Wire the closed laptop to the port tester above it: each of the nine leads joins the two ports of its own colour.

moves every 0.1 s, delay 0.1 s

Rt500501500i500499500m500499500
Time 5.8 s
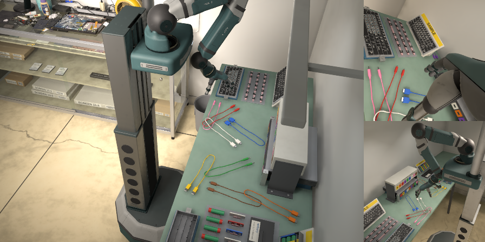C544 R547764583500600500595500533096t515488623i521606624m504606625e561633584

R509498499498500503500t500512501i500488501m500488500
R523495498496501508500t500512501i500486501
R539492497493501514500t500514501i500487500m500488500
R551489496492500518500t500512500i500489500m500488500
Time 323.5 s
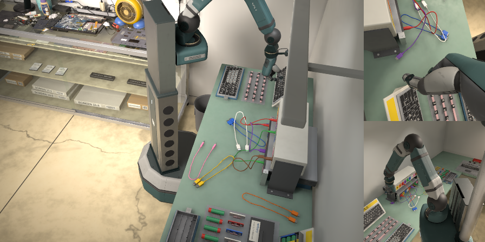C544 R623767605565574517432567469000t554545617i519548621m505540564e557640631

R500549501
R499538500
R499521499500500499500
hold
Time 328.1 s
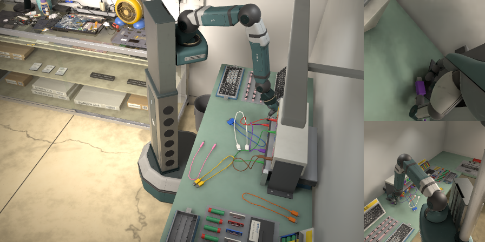C544 R627815575494599487592500460022t517520606i517573608m506543575e577679607

R500502500
hold
hold
Ri499501500
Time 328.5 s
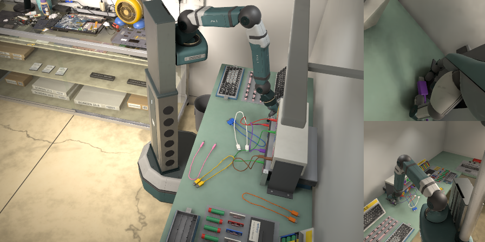C544 R627815575495599487592500460022t517520606i517572607m506543575e577680607

hold
Rt500503500i500495500
Rt500505500i500496501
Ri500496501
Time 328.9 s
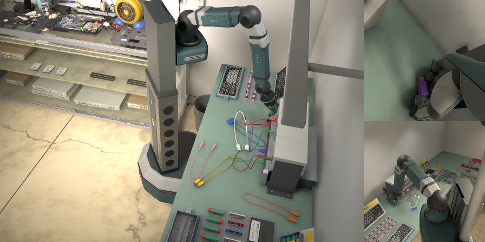C544 R627815575495599487592500460018t517523606i517570607m506543575e577680607

Rt500503500i500495500
Rt500502500
Ri501495500
Rt501503500i501495500
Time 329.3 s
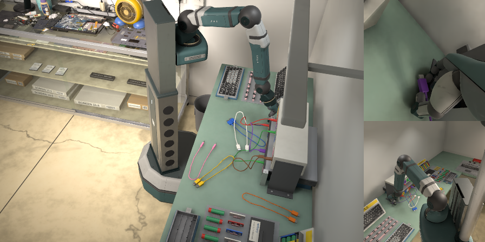C544 R627815574494599487592500460013t517526607i517566608m506543575e577680606

Rt500498500i500498500
Rt500501499m500500499
Rt500502499i500499499m500500497
Rt500504499i500498499
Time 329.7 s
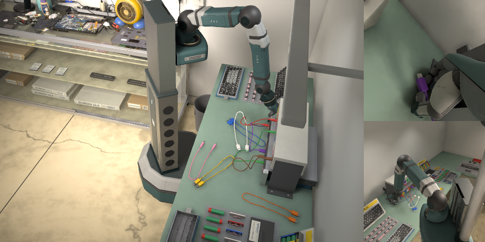C544 R627815575494599487592500460011t517527606i518563608m506543574e577680606

Ri500497499m500500497
Rm500500497
Rt500502499i500497499m500500497
Rt501502499m500500497
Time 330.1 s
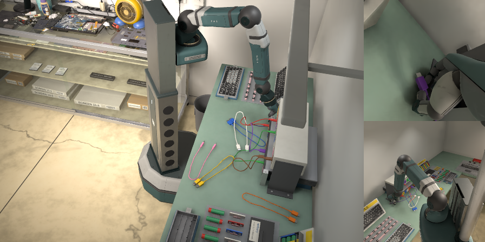C544 R627815574494599487592500460008t517530606i518562607m507543569e577680606

R497499502i501497499m500500497
R493499504t500502500m500500497
R489499507501501500500i501496499m500501498
R485498509502503499500i500496499
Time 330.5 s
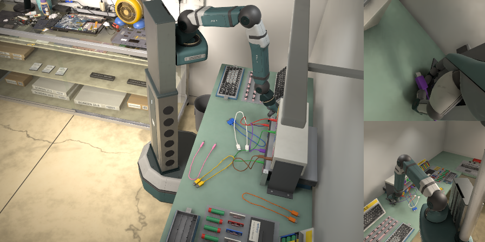C544 R625815576494599487591500460007t518531606i518561607m507544566e577679607

R482499511503504499500
R482499511503506498500i500497499
R482500511505508497500
R482500511506509497500
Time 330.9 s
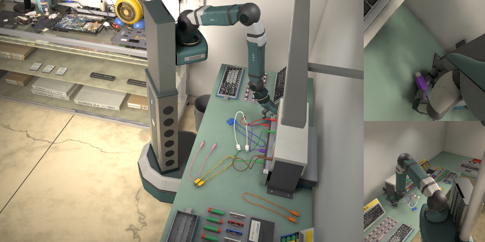C544 R617815581496600493587500451007t518531606i518561608m507544566e575676607

R482501511506511496500
R481501511507513495500
R483502510507513495500
R486502507506511495500
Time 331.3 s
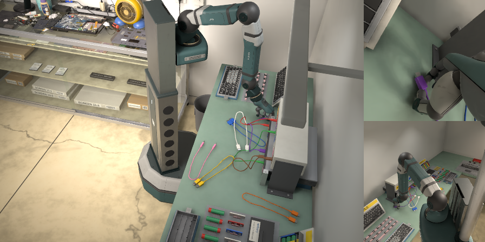C544 R609815586503600503577500437007t518531606i518561608m507544566e574675606

R490501505504508497500
hold
R499500500501501500500
hold
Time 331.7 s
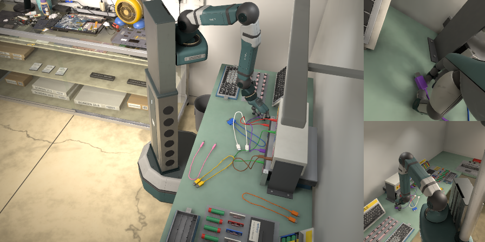C544 R607815587506600507573500431007t518531606i518561608m507544566e574675605

R500500500500500500500
Rt500500499i500498499
Rt500499500i500499500
Rt500498500i500502500
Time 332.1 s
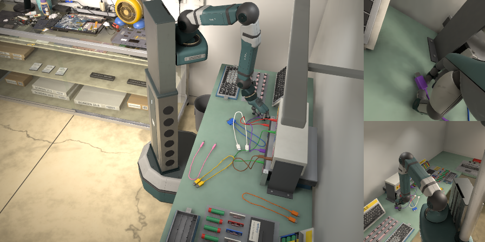C544 R607815587506600507573500431007t518530606i518561608m507544566e574675605

Rt500496501i500505500
Rt499492500i499510500m500500502
Rt499494501i499507500m500499505
Rt499497500m500500506
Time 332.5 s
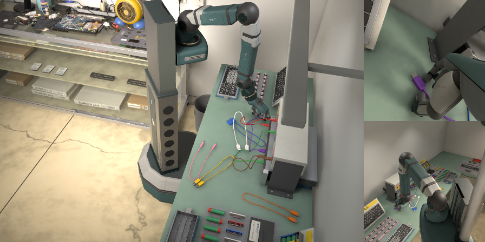C544 R607815587506600507573500431017t517524607i517569608m507544567e574675605

Rm500500505
Rm500500504
hold
hold
